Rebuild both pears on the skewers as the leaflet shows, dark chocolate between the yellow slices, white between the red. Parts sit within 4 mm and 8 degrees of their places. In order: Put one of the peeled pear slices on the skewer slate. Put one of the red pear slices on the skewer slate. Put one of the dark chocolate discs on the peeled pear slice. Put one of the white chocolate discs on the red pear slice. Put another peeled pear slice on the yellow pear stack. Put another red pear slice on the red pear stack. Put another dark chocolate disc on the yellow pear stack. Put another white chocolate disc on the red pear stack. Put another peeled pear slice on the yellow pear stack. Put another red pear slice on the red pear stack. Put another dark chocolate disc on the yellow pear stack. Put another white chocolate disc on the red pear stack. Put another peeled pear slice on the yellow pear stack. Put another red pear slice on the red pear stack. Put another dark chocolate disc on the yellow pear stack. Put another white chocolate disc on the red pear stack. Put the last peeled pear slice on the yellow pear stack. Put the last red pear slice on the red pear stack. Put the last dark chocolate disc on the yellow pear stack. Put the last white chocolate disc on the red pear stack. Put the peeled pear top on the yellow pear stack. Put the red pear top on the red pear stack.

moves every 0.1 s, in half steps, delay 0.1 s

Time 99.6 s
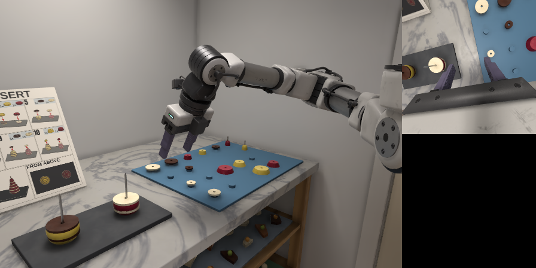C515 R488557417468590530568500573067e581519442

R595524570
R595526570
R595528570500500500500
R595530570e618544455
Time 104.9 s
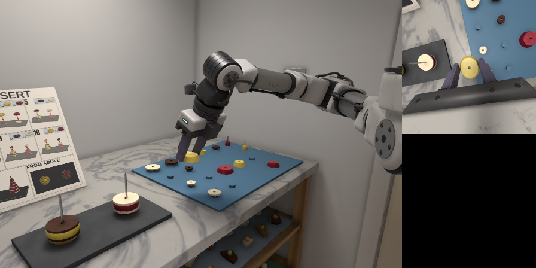C515 R490559415469590530569500573044e586521442

R411488429
R411490429
R411490429
R411490429
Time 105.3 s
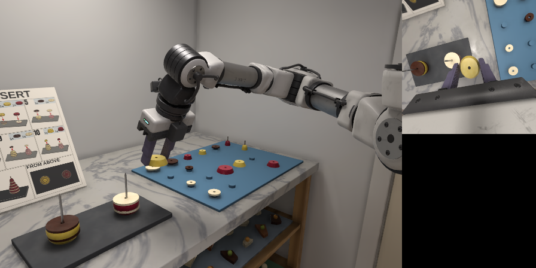C515 R472557401468590530568500573044e561517439

R411492429
R411494429
R411498429
R413500431
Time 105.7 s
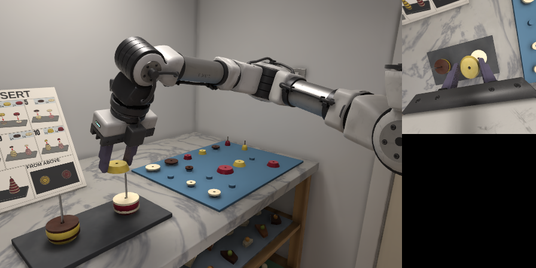C515 R454555386469590530569500573044e539513429

R422502440
R436506451e438508449
R455510464
R472512478
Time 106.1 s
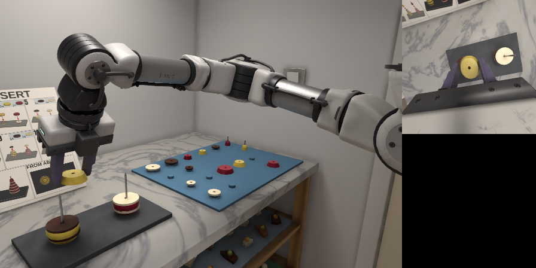C515 R437555372468590530569500573044e521513415

R487508491
hold
hold
hold
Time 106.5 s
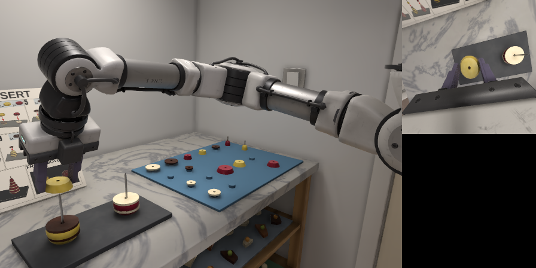C515 R435557370468590530568500573044e519514414

hold
R500508500
R500520500
R500528500
R500534500
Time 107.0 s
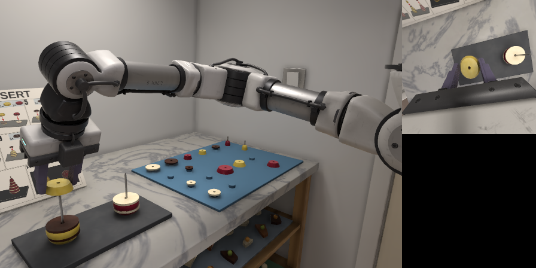C515 R435559370468590530568500573044e519515414

R500550500
R500564500
R500560500
R500544500
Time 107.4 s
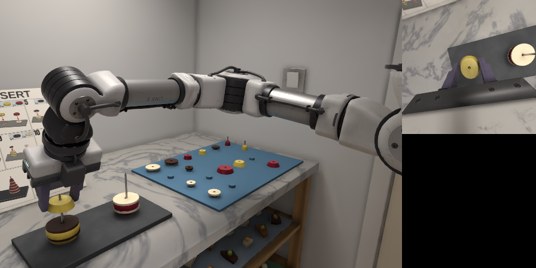C515 R435568370468590530568500573044e519519415

R500524500
R500512500500500498523
hold
R500500500500500500500
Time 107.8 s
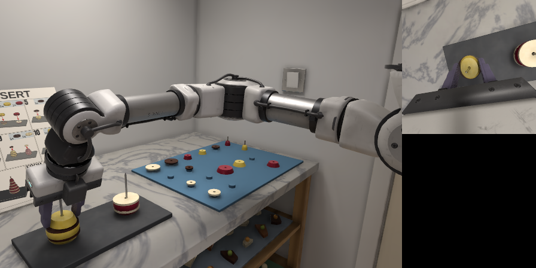C515 R435575370468590530568500573044e519522415

hold
hold
hold
hold
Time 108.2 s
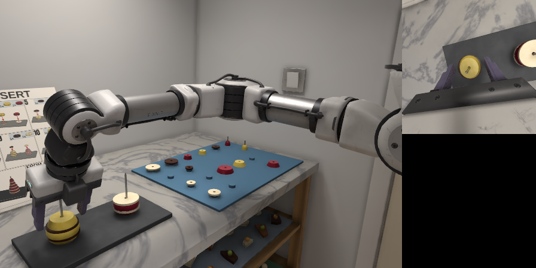C515 R435575370468590530568500573067e519522415

hold
R500482500
R500462500
R502430502
R507412509
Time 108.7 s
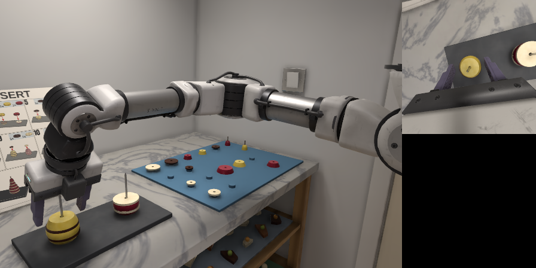C515 R435571370468590530568500573067e519521415

R528410530
R550428552
R568454574
R576476582
